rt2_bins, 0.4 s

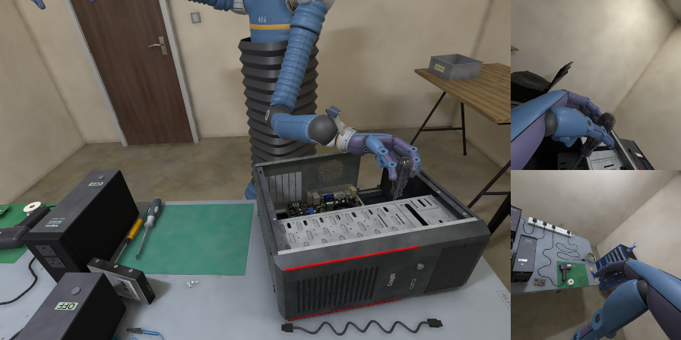R 870 11 627, 0 0 -100, 100 0 0, 116, tips 15 -27 139, 23 111 142, 6 111 142, -11 112 137. L 522 903 239, 52 83 -20, 83 -55 -8, 29, tips 16 -22 145, 24 -66 142, 7 -65 142, -9 -36 58. Camera 1057 1096 598, -50 -67 -55, -76 64 -9

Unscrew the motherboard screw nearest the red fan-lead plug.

0 128 129 128 128 128 128 0 128 128 128 128 128 128 128 128 128 128 128 128 128 128 132 127 127 125 225 127 129 129 128 128 128 128 128 128 128 128 128
